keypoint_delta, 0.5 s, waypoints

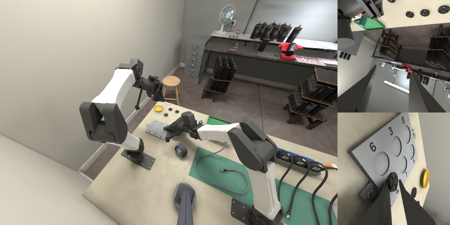R -11 621 423, -61 56 56, -43 -82 37, 18. L -43 416 494, 80 54 24, -36 13 92, 55. Camera 1445, 0 74 68, 100 0 0

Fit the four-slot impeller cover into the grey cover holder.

R508498493502504499498496502 L500500500501500500500501499
